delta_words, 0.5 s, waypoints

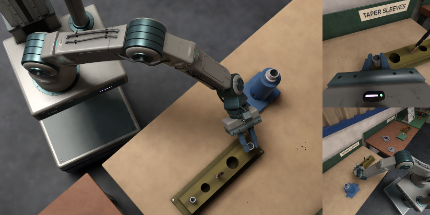R 306 1354 232, 37 56 -74, -89 -1 -45, 23. Camera 1478, 1 97 26, 100 -1 0

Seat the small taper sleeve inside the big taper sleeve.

R up 54 ccw 10 close 23
